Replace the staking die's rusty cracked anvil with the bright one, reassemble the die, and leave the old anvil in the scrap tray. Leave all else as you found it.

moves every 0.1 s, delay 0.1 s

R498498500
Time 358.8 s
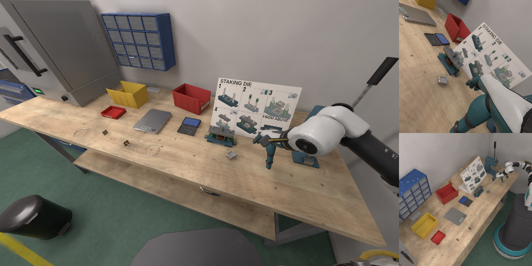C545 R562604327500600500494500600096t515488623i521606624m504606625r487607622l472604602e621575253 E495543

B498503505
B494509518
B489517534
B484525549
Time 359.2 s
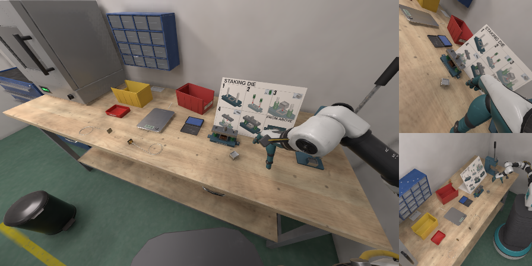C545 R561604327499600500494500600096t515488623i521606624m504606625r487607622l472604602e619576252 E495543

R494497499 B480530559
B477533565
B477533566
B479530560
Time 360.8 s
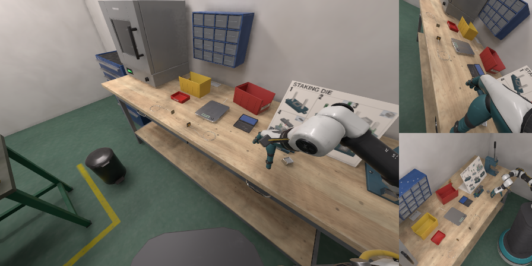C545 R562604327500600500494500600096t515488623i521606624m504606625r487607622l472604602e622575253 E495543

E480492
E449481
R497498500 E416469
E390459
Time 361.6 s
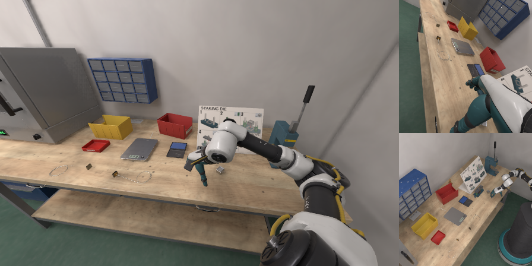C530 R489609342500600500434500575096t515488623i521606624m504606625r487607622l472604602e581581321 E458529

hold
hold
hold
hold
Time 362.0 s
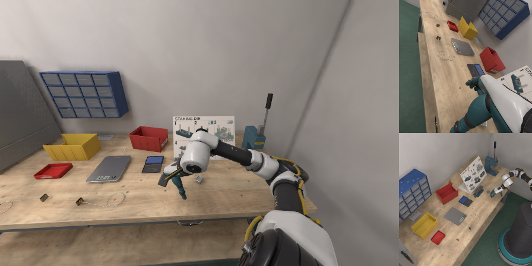C528 R478610341500600500427500569096t515488623i521606624m504606625r487607622l472604602e572582328 E452527

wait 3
R499500500499500500500
R501502502496501500500
R503505506493503500500
R505507511490505500500
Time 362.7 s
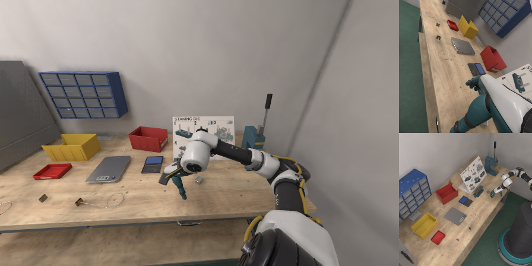C528 R479611342500600495429503570096t515488623i521606624m504606625r487607622l472604602e574579327 E452527

R507508516487507501500
R508507523486510503500
R508504530486514505500
R507499539487517506500e504457500
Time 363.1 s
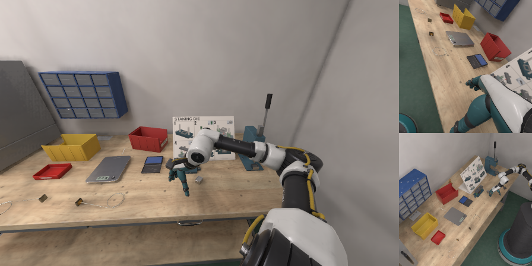C528 R483615350494597476438515577096t515488623i521606624m504606625r487607622l472604602e579564326 E452527

R505494548490520508500e497462501
R504489556493521509500e493462502
R503484562498522509500
R502480566502522510500
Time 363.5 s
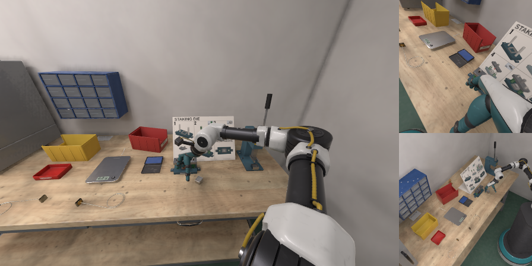C528 R485611372475592471460518590096t515488623i521606624m504606625r487607622l472604602e575546327 E452527

R500475565505520510500
R499473560507518509500
R498473552508515508500
R498476540508511507500
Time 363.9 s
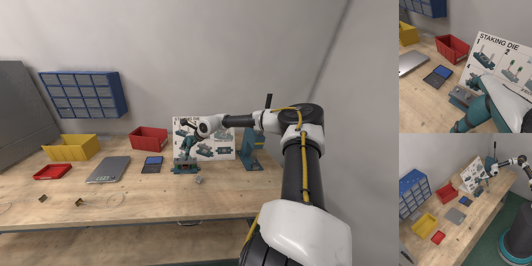C528 R485601397458590486483507598096t515488623i521606624m504606625r487607622l472604602e567534329 E452527

R498481528506508505500
R499488515504505503500
hold
hold
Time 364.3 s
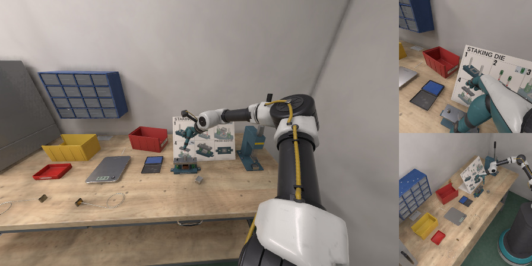C528 R484596406453588495490500600096t515488623i521606624m504606625r487607622l472604602e563531330 E452527

hold
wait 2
R500498497
R500497496
hold
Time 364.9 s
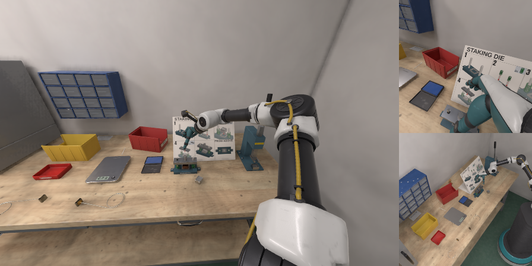C528 R484597406453588495490500600096t515488623i521606624m504606625r487607622l472604602e564531330 E452527

hold
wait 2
R500497498
Re502506499
Re503510499
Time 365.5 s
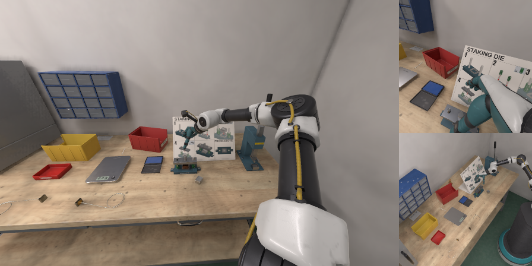C528 R484596406453588495490500600096t515488623i521606624m504606625r487607622l472604602e564532330 E452527

Re504514498
R499497498e504515498
Re504517498
Re504519498
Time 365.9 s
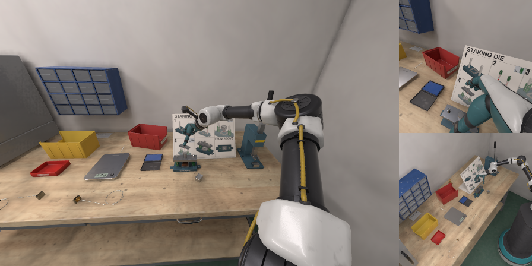C529 R485590404453588495490500600096t515488623i521606624m504606625r487607622l472604602e566531328 E452527

R500496498e504520498
Re504520498
Re503520498
Re502520499
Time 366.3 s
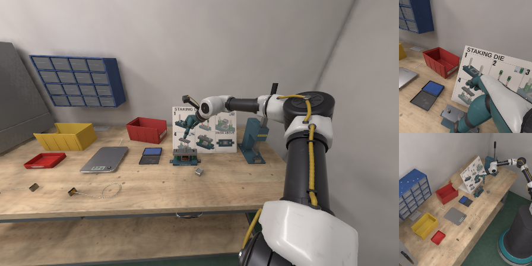C530 R488581402453588495490500600096t515488623i521606624m504606625r487607622l472604602e570529325 E452527

Re502520499
R500498498e501520499
Re501520499
Re500519499
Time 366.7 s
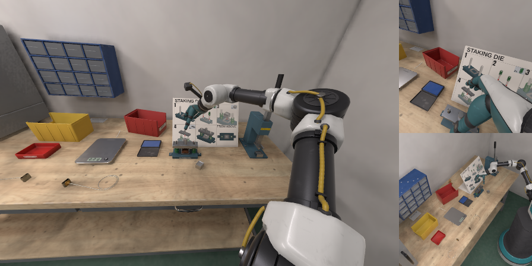C531 R491571399453588496490500600096t515488623i521606624m504606625r487607622l472604602e573526321 E452527

R500498498e500516500
Re499513500
R500498498e499510500
R500500498e499508501
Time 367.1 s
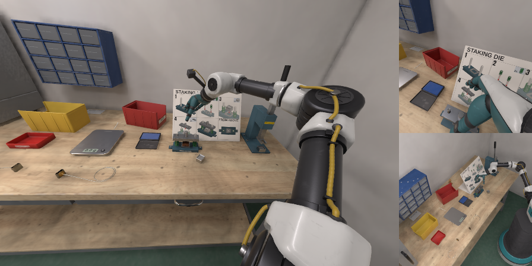C532 R494564397453588496491500600096t515488623i521606624m504606625r487607622l472604602e575524318 E452527

Re500506501
hold
hold
hold
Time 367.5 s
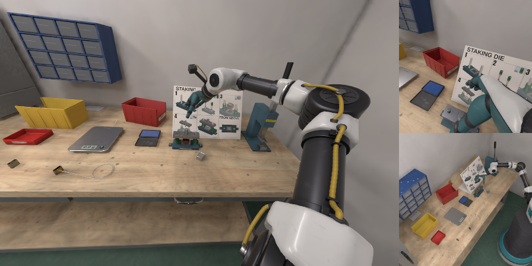C532 R495562396453588496491500600096t515488623i521606624m504606625r487607622l472604602e576523317 E452527

hold
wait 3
R500510498t500505501i500495501m500494500r500494500l500496502
R500523498t500512501i500488501m500488500r500488500l500491505
R500538498t500512501i500486501m500488500r500488500
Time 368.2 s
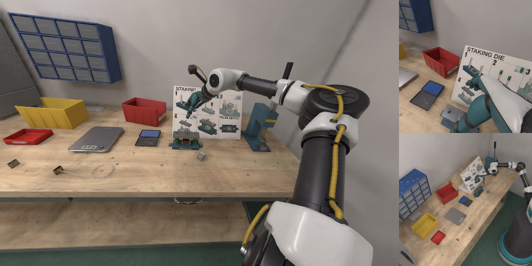C532 R495565396453588496491500600096t515491624i521602625m504603625r488603622l472602604e577526318 E452527

R500546498500501499500t500512500i500489500m500488500r500488500l501494503
R500546497t500504500i500499500m500499500r500494500l501494502
R500539497t501519500i500491500m500495500r500494500l500493502
R500532498t500505500i500496500m500495500r500496500l500496501
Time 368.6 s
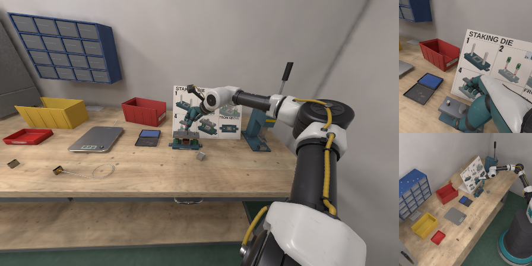C532 R495583396453588496491500600072t515504624i521590626m504592625r488589622l473592608e579535321 E452527

R501527498m500495500l500497501
R501520498m500497500
R500514498l500499500
R500506498t500499500
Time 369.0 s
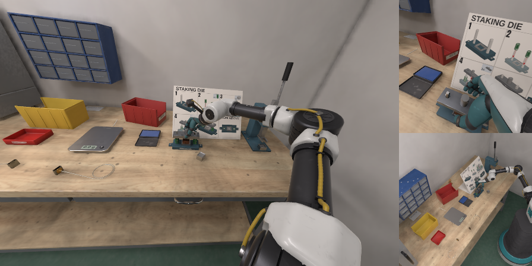C532 R495594396454588496491500600062t515509624i521585626m504586625r488586622l473588609e579539322 E452527

R500501498
hold
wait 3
R500498499
hold
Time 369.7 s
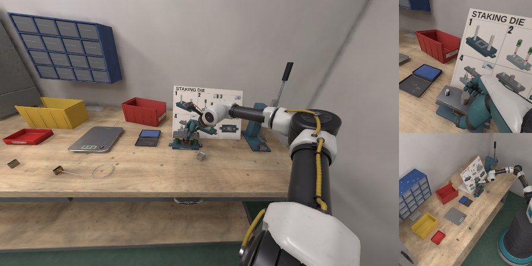C532 R495595396454589496491500600062t515509624i521586626m504585625r488586622l472588609e579539322 E452527

R500498499
hold
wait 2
Rt500505500i500496500m500495500r500495500l500494500
hold
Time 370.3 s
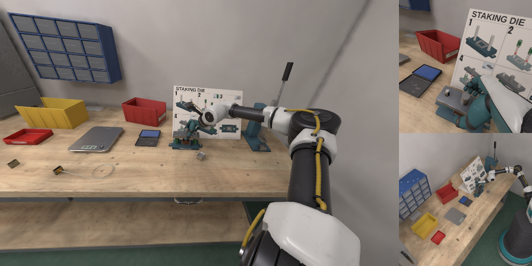C532 R495595396454589496491500600060t515510624i521585626m504584625r488585622l473586609e578538322 E452527

Ri500496500m500495500r500495500l500495500
Rt500504500i500495500m500495500r500495500l500494500
Rt500504500i500495500m500495500r500495500l500494500
Rt500504500i500495500m500495500r500495500l500495500
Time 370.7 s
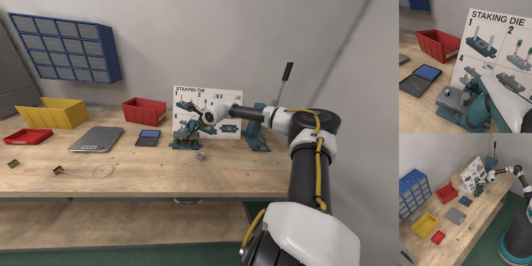C532 R495595396454589496491500600047t515515624i521578626m504577625r488578622l473577609e578538322 E452527

Rt500504500i500494500m500495500r500495500l500495500
Rt500504500i500494500m500495500r500495500l500495500
Rt500499500i500497500m500499500r500495500l500495500
Rt501517497i500491498m500496499r500495500l500498500
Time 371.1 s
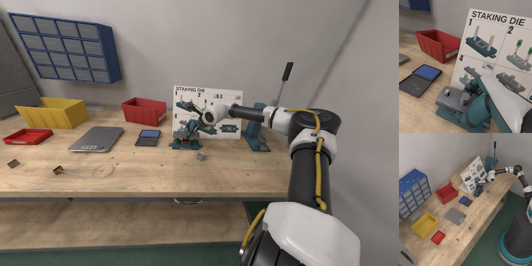C532 R495595396454589496491500600041t516518625i521573626m504573626r488572622l472571609e578538322 E452527

Rt502534490i500483496m500492497r500496499
Rt504546482i499476493m500488496r500493498l500497500
Rt504544482m500488496
Rt504545481i499474492m500485496
Rr501493498l501496500
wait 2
R500490498
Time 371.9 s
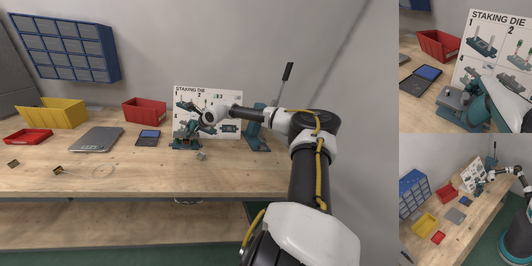C532 R495595396454589496491500600038t516520624i521573625m503572626r487571622l472570609e579539322 E452527

R500482498
R500472498
R500465497
R500462498
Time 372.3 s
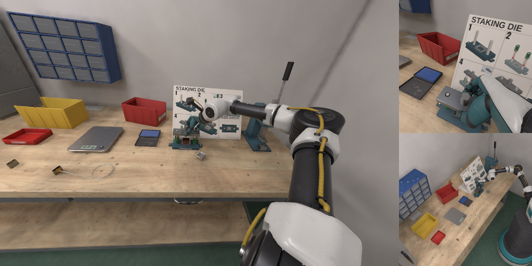C532 R495588396454589496491500600038t515520624i520573626m503572626r487571622l472570609e579536321 E452527

R500463497
R500459493
R497462486500502500500t501541482i500484494m502482493l500497499
R493482474500508500500
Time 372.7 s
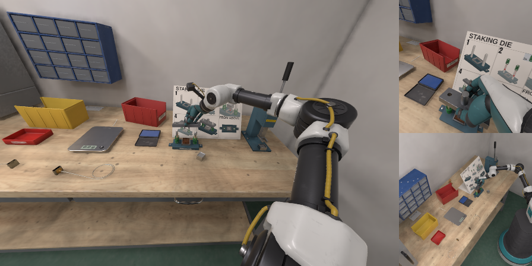C532 R494573394454589496492500600030t518524624i521564624m502574626r487571621l472568609e579529318 E452527

R489505464500514500500
R487520458501516500500
R486525458501515500500
R487529459500515500500t499541482m503482493l501498500
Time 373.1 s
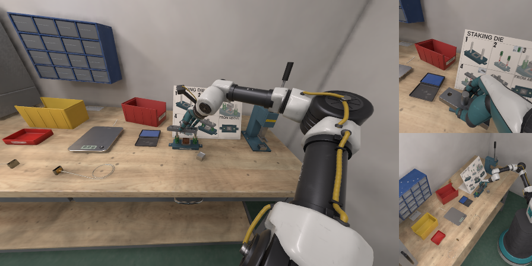C532 R489580379454589506512499599030t518523624i521563624m502574626r487571621l472567609e578523316 E452527

R488530464500514500500
R491535473500510500500
R495540483
R499537492
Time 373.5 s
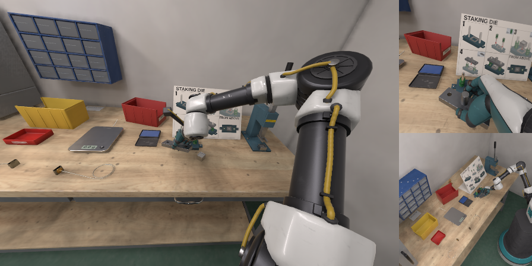C532 R485596369455589513525499597030t518523624i521563624m504574626r487571621l473568609e561508317 E452527

R500529496
R500518498
R500510497
R500505497t498541482i499486495
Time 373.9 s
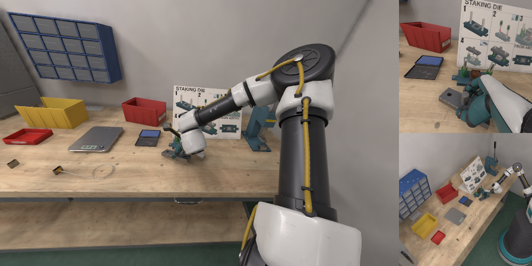C532 R485605369455588513526499597030t518523624i522563624m504574626r487571621l473568609e553508319 E452527

R500507498
hold
hold
R499504498
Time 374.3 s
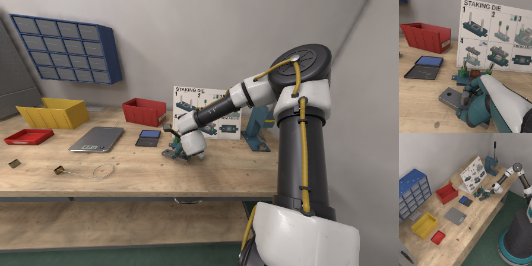C532 R485605370454588514526498597030t518523624i522563623m504574626r487571621l473568609e552508321 E452527

R499501498498500499500
R499499498t497541482l501497500
R499498498
hold
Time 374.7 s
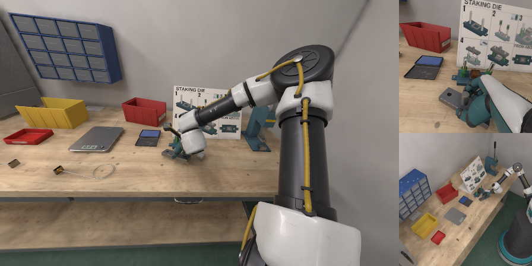C532 R485605369455588512526500597030t517523624i522563623m504574626r487571621l473568609e553508319 E452527

hold
R500496498
hold
hold
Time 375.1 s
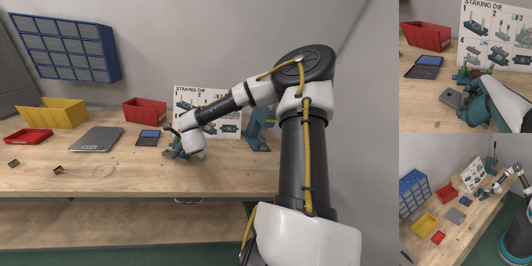C532 R485605369455589512526500597030t517523624i522563624m504574626r487571621l473568609e554508319 E452527

hold
R499498498t499535486i499488496m501484494r501494499
Rt498516496i499495498m501493498r500497500l501499500
Rt500499500i500501500m500501500r500501500l500501500
Rt500497500i500503500m500503500r500503500l500503500
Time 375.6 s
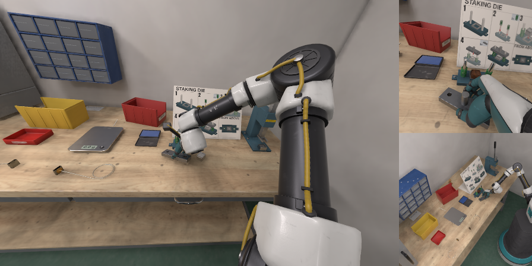C532 R485605369455589512526500597032t517522624i521563623m504574626r487571622l473569610e553508319 E452527

Rt500496500i500505501m500505500r500505500l500505500
R500499499t500487499i500516501m500513499r500513500l500516500
Rt499486500i500518502r500512500l501515500
Rt499491500i500515501m500504499
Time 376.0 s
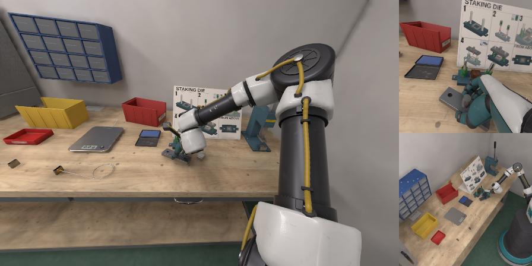C532 R485605369455589512526500597052t516513624i521575625m504585626r487581622l472581610e554508319 E452527

Rt499498500l500504499
hold
hold
hold
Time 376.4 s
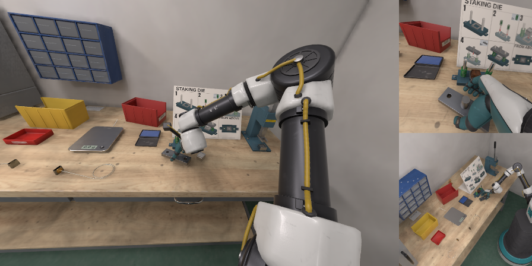C532 R485605369455589512526500597063t515508624i522585625m504586625r487586622l473587609e554508319 E452527

R499499498
hold
R500498498
R500496498
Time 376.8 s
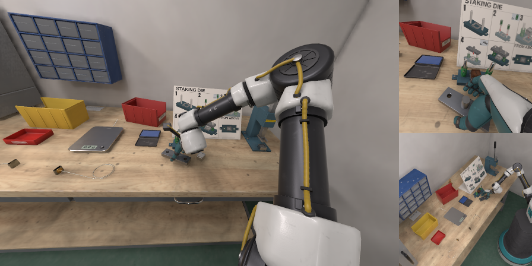C532 R485605369455589512526500597063t515508624i522585625m504586625r487586622l472588609e553508319 E452527

R500493498
R499485498
R499476498
R500475499
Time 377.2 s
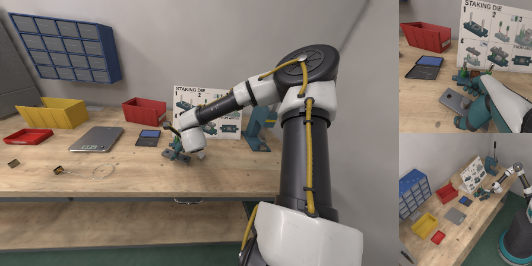C532 R485601368455589512526500597063t515508624i522585625m504586625r487586622l472588609e557508317 E452527

R500480499
R500487499
R499492499
R499495499
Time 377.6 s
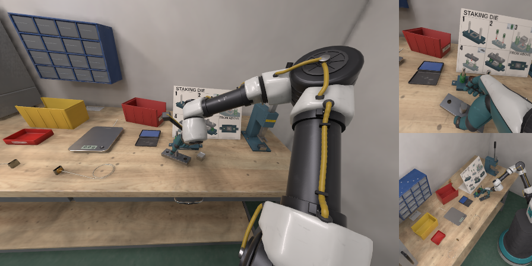C532 R485595369455589512526500597063t515508624i522585625m504586625r487586622l472588609e561508316 E452527

hold
hold
hold
R500488499t500504500i499499500r500497500l500498500
